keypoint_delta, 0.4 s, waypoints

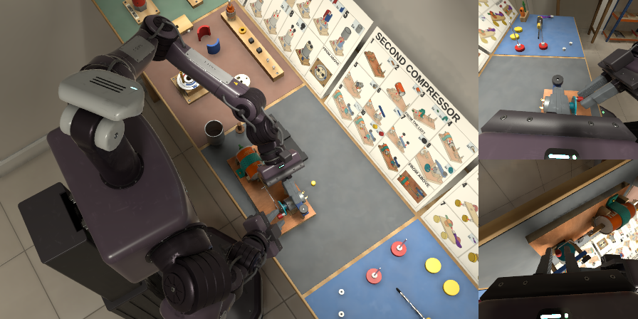R 6 1462 442, 40 64 66, -43 -50 75, 23. L 57 1423 485, 40 61 -68, -87 2 -50, 0. Base. Camera 1516, -6 92 39, 100 7 0

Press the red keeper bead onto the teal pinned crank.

R496475485498500500498500500 L503491503494508504494508504 B500500500
